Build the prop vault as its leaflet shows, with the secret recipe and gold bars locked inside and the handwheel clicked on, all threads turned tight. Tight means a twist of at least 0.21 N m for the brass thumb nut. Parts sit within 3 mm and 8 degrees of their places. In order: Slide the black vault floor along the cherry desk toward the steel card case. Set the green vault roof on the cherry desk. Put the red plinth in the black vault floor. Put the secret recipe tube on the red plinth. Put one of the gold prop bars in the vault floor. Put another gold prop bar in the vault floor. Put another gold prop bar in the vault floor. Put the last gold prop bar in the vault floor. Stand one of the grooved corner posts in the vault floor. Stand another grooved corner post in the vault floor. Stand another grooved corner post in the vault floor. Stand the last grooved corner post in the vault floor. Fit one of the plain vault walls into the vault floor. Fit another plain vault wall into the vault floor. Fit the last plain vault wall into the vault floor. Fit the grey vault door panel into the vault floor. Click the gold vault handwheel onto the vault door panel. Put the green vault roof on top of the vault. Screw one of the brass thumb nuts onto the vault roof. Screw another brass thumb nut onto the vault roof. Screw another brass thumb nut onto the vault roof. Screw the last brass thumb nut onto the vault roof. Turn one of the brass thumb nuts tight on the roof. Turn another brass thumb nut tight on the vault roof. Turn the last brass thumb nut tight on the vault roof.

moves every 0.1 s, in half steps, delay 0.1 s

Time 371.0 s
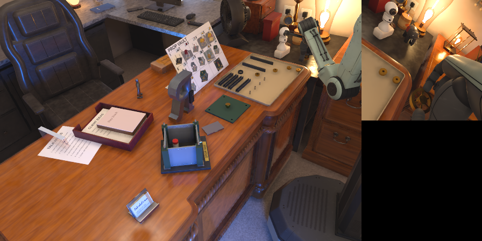C542 R652713598500600500566500576023t522528629i523585630m508554576r487551567e652688494

B500500511
B500500518
B500500523
R498500499 B500500529
B500500534
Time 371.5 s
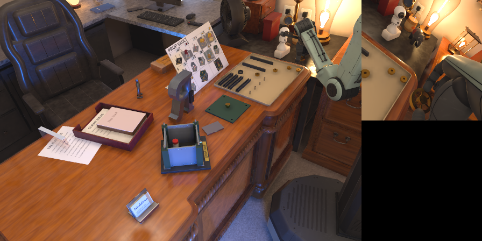C542 R646713596500600500562500579023t522528629i523585630m508554576r487551567e651688493

B500500539
B500500543
B500500548
R498500499 B500500552
B500500556
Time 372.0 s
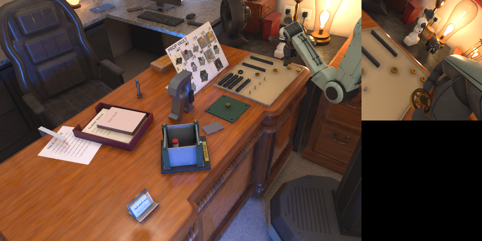C542 R627713591500600500549500587023t522528629i523585630m508554576r487551567e648688489

B500500559
B500500562
B500500565
B500500567
B500500568
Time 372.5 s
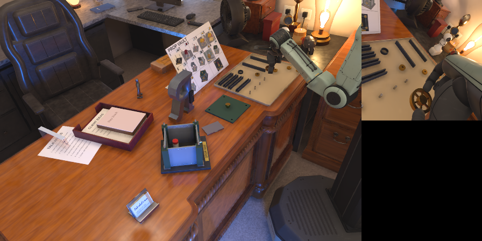C542 R599713575500600500525500597023t522528629i523585630m508554576r487551567e645688483

B500500568
B500500569
B500500569
B500500569
B500500568
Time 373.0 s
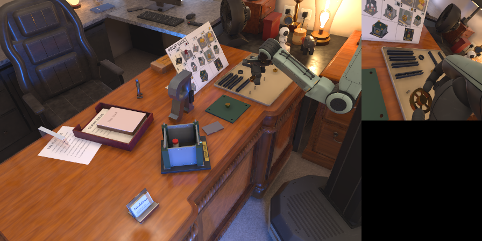C542 R575713552500600500499500600023t522528629i523585630m508554576r487551567e644688476

B500500566
B500500564
B500500562
B500500559
B500500556
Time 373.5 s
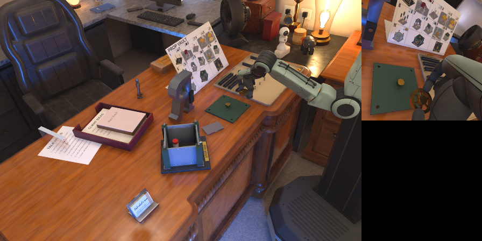C542 R560713528500600500477500597023t522528629i523585630m508554576r487551567e644688468

B500500552
B500500547
B500500542
B500500538
B500500533
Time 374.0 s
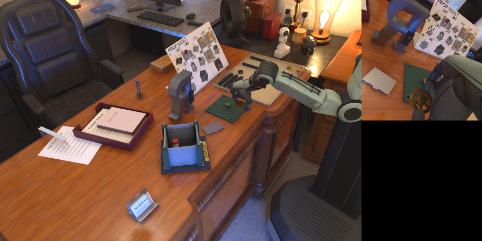C542 R551713504500600500457500591023t522528629i523585630m508554576r487551567e645688463

B500500528
B500500522
R501498503 B500500516
B500500510
B500500505
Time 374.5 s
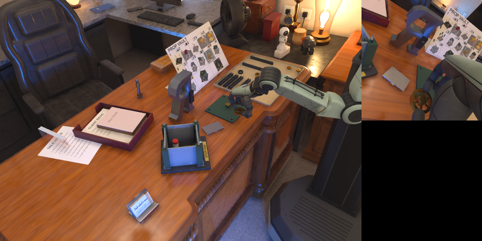C542 R549713493500600500450500586023t522528629i523585630m508554576r487551567e647688460

R500500500 B503500502
B511500502
B520500504
B529500505
B537500507
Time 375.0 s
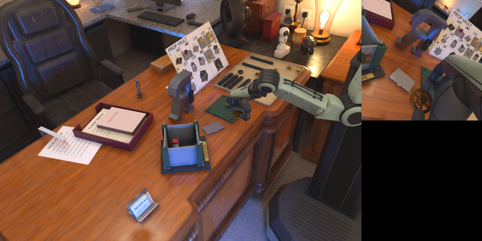C542 R545712487500600500448500586023t522528629i523585630m508554576r487551567e644688456

B544501509
B550501511
Ri502483494r500501500 B555501510
B558501510
B560501511
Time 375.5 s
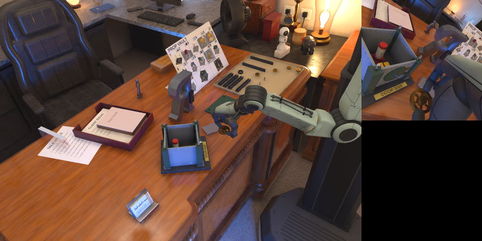C542 R529713465500600500446500584023t522528629i522585630m508554576r487551567e628688437

B561501511
B560501512
B557501511
B554500510
B549500509
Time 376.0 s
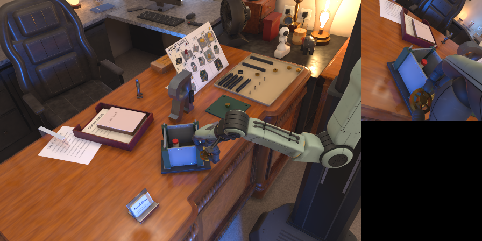C542 R506713431500600500441500581023t522528629i522585630m508554576r487552567e608688410

B543500510
B535500508
B527500506
B519500504
B509500502
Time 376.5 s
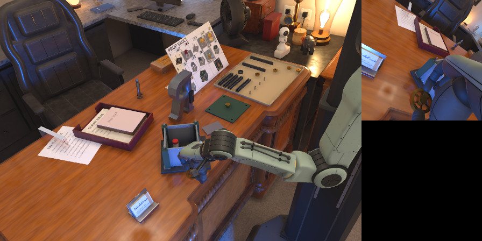C542 R494713412500600501439500580023t522528629i522585630m508554576r487552567e596688391

hold
hold
R508498518500506500500
R513498534500514500500
R520500556500522500500
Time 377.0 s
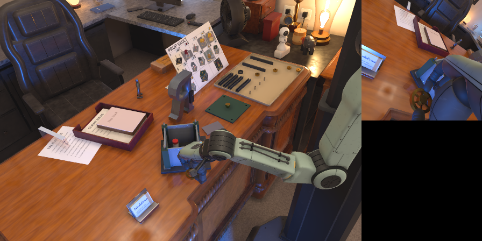C542 R494712413500600500442500581023t522528629i522585630m508554576r487552567e595688390

R529498577500530500500
R535498591500534500500
R537498595500536500500
R537498595501538498500
R536496597501538498500
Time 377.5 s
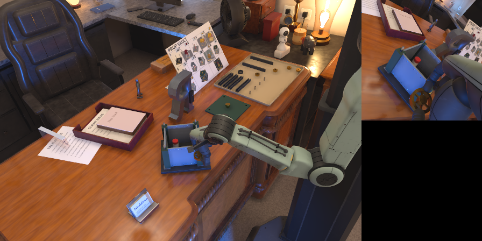C542 R503712435499600499468501595023t522528629i522585630m508554576r487552567e595688392

R536496597503538499500
R536496597503538499500
R536498597502536501500
R536498594500536504500
R532502583499532506500
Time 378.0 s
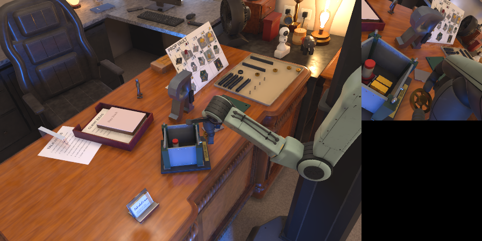C542 R512712459499600499499501600023t522528629i522585630m508554576r487552567e590687397

R529504568501526510500
R520506543500518516500
R515510519499510522500
R510514507500504530500
R510518503500500534500
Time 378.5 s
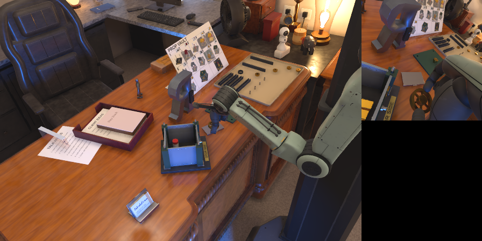C542 R519714474483598498520505598023t522528629i522585630m508554576r487552567e592687400

R509520500499500536500
R507520499498500538500
R503520499498500538500
R503520499499500536500
R503520499499500536500
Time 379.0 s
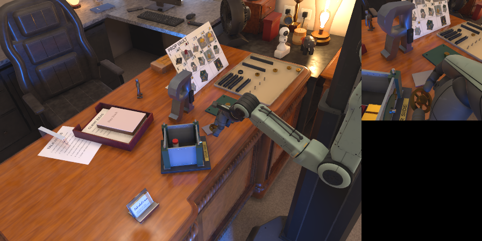C542 R519719474451587496517514598023t522528629i522585630m508554576r487552567e606689391

R503522499497500535500
R501522498498502533500
R498518499498502533500
R498518499499500531500
R498518499498500529500
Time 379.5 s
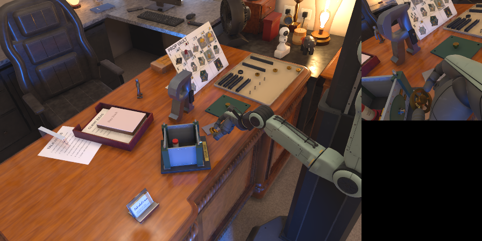C542 R518723474429570495513520597023t522528629i522585630m508554576r487552567e614689382

R498518499499502527500
R498516499498502524500
R496514498498500524500
R496514500499500522500
R496514500498500520500
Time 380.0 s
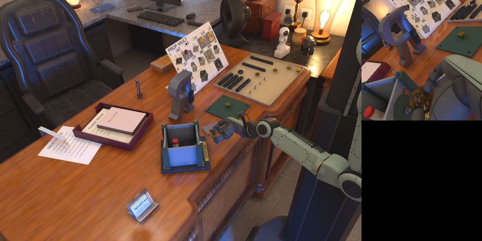C542 R516727474413548494507524597023t522528629i522585630m508554576r487552567e617688377

R497512501498500517500
R497510501499502515500
R498508499498502512500
R496508498498500512500
R496508498499500511500
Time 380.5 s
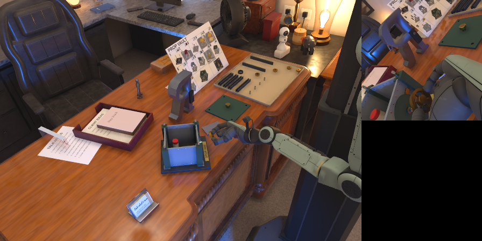C542 R515729474406535494504526597023t522528629i522585630m508554576r487552567e616688377

R497506501499500511500
R497506501499500511500
R497508501501500512500
R496508498501500512500
R496506498501500510500
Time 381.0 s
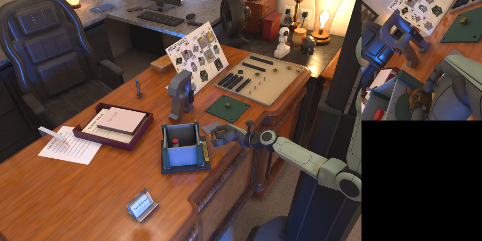C542 R514731474403524494501526596023t522528629i522585630m508554576r487552567e615688378

R497506501500500509500
R497506501498500508500
R498504499499502506500
R498504499499500506500
R498504499499500506500
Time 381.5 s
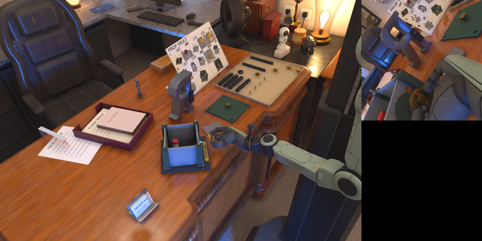C542 R513732474402517495499527596023t522528629i522585630m508554576r487552567e615688379

R497504501497500505500
R498504499497500505500
R497502501499500506500
R497504501499500506500
R496504498499500506500
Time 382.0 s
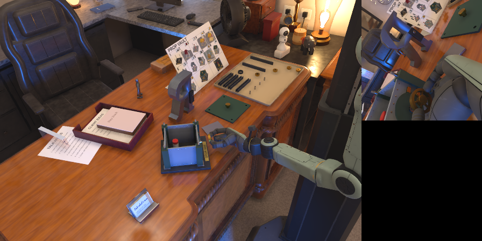C542 R512733474401511494498528596023t522528629i522585630m508554576r487552567e614689380

R498504499500500504500
R498504499500500504500
R497502501501500507500
R498504499
R498504499500500504500
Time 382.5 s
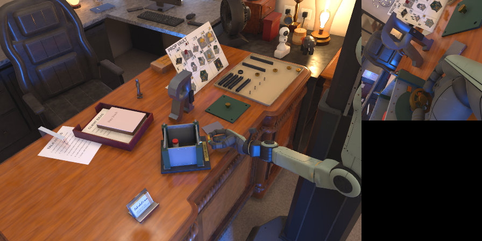C542 R512733474400506494496528596023t522528629i522585630m508554576r487552567e613689382

R496504498499500506500
R496504500501500507500
R497504501502500505500
R497504501502500505500
R496504500
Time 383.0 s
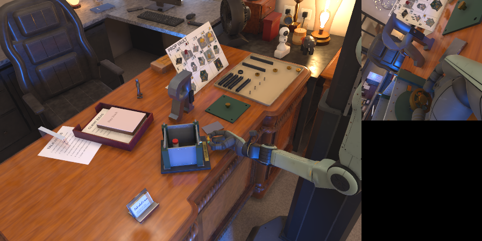C542 R511735474400500494495527596023t522528629i522585630m508554576r487552567e611689384

R491502500500500504500
R483502498
R477502497501500503500
R483500498
hold
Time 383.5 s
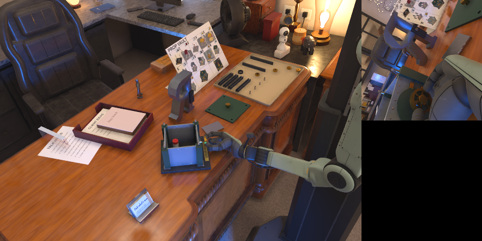C542 R507735473400497494494526596023t522528629i522585630m508554576r487552567e610689387

hold
hold
R496498498501504498500
R491498495499506497500
R488500496499506497500
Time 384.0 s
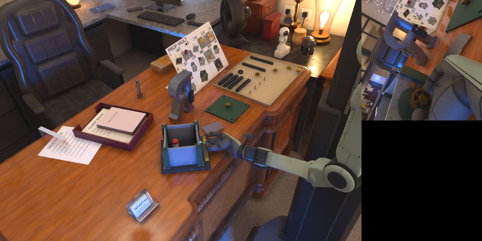C542 R506735473400498496496526596023t522528629i522585630m508554576r487552567e610689387

R488500498
R488498501500500500500
R489500499
R491500500
R491500500
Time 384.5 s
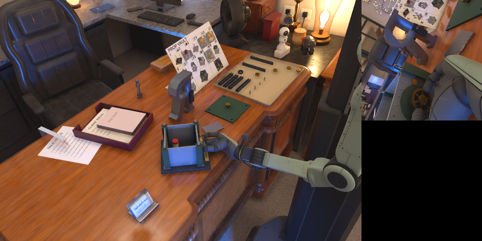C542 R503735473400498498497527596023t522528629i522585630m508554576r487552567e610689387

R491500500
R491500500
hold
hold
R496498500
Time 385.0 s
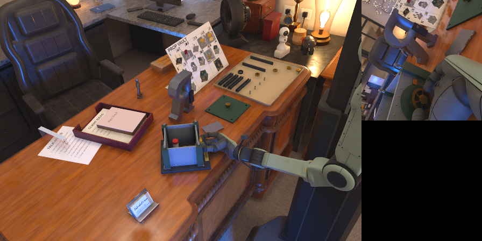C542 R502735473400498498497527596023t522528629i522585630m508554576r487552567e609689388

R500498500
R504498502
R506498501
R509498500
R509500500
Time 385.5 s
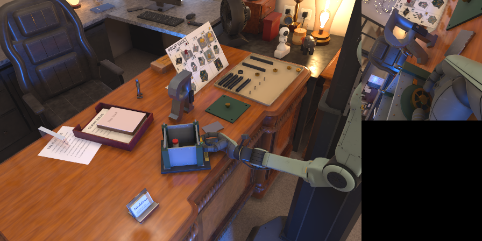C542 R503735473400498497497527596022t522528629i522585631m508554576r487552567e609689388

R508500502
hold
hold
R504500500
R500500500t501514494i502487495
Rt501505498i501495499
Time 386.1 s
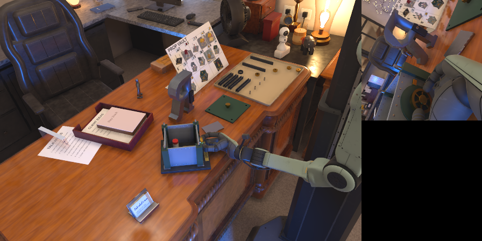C542 R503735473400498497497527596022t522528629i522585631m508554576r487552567e610689387

Rt500499500i500500501
Ri500501500
Rt500499500
Rt500499500i500501499
Rt500496500i500503499
Rt498493504i498507503m500499504r500499503
Rt499494504i499506504m500500507r500499506
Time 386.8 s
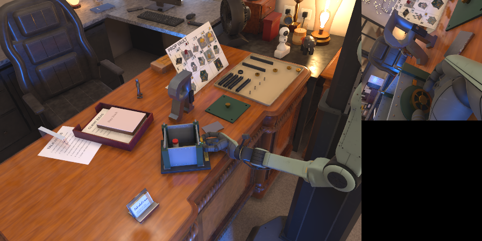C542 R503735473400498498497527596026t522525629i522588631m508554576r487552567e610689387

Rt499497503i499503503m500500507r500499506
R503500499m500500507r500499507
R512500499i500499500m500499506r500499506
R523500499m500499505r500498505
R530500500
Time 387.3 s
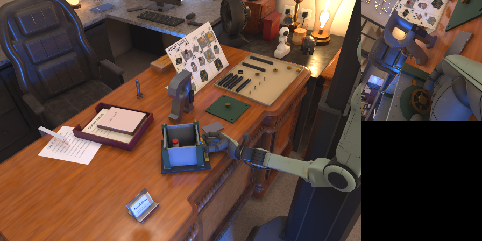C542 R504735473400499498497526596034t521520633i521593635m508553586r487550577e610689387

R529498502
R521496502499500497500m500500501r500500501
R515498501498500495500
R509496500498500495500
R504496500498500495500
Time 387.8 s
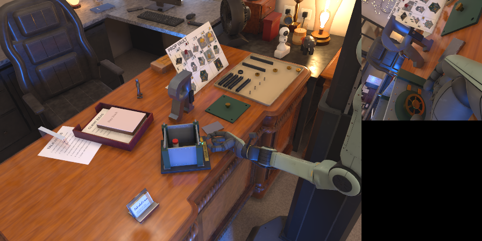C542 R511735473400501497498527596033t521520633i521593635m508552589r487548580e612689383

R502494501500500496500
R503496499500500496500
R503496499498500495500
R503496499498500495500
R502494501501500494500
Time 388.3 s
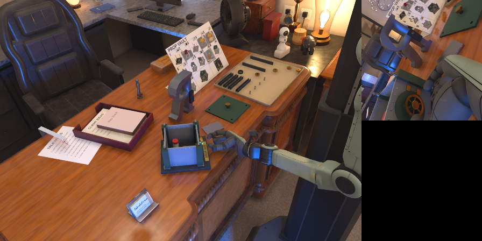C542 R512734473400506497499528596033t521520633i521593635m508552590r487548580e614689381

R504496502501500494500
R504496502500500496500
R503496499499500493500
R503496499501500494500
R503496499501500494500
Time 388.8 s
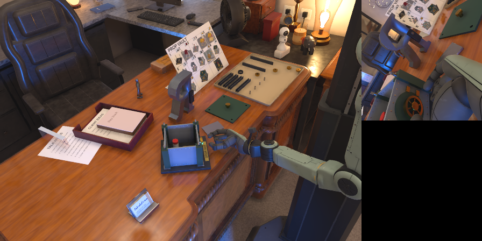C542 R513733473401510497500528596033t521520633i521593635m508552590r487548580e615688379

R503496499501500494500
R502494501501500494500
R502496501501500494500
R502494501503500495500
R503496499501500494500
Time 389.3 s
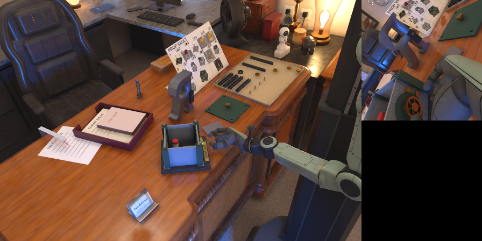C542 R514732473402517498502527596033t521520633i521593635m508552590r487548580e616688378

R503496499501500494500
R503494499500498491500
R503492499499500490500
R503492499499500490500
R503492499501500489500
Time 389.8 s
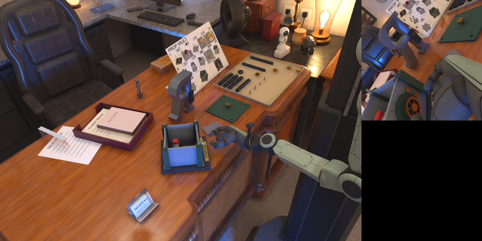C542 R514731473403524497504527596033t521520633i521593635m508552590r487548580e617688377

R504492500501500489500
R504492500499500488500
R504492500499500488500
R504492502502500488500
R502492501502500488500
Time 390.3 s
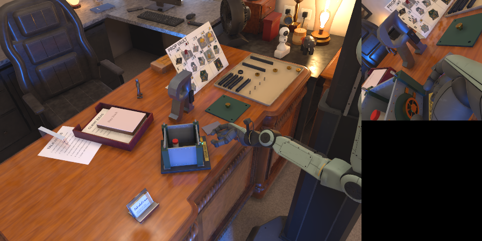C542 R516729473406535497507526596033t521520633i521593635m508552590r487548580e618688376

R503490499501500485500
R504488500501500485500
R504486500501498482500
R502486501500498479500
R502486501501500478500
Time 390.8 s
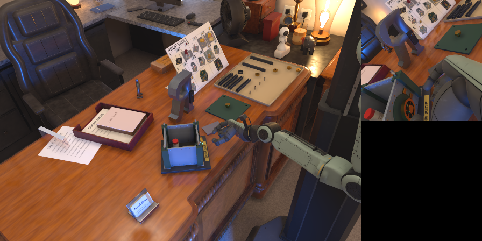C542 R517728473411546498510524597033t521520633i521593635m508552590r487548580e618688376

R503484499502500476500
R503484499502500476500
R502482501501500473500
R502482501500498470500
R500480500501498469500
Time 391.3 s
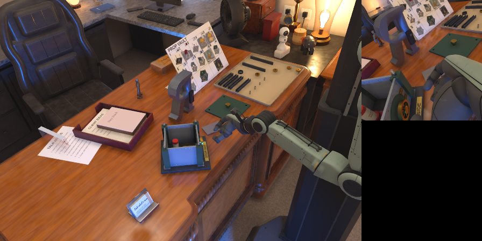C542 R518724473426567498516520597033t521520633i521593635m508552590r487548580e616688380

R500480500502498467500
R498480499502498467500
R496480500501500464500
R496480500501500464500
R493478501501498464500
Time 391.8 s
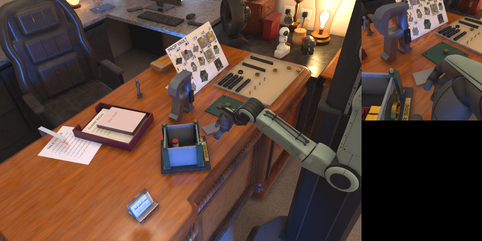C542 R520719473449586499521513597033t521520633i521593635m508552590r487548580e609689389

R493480501500498462500
R491480500500498462500
R489480499500498462500
R489480499499500463500
R489478499499500468500
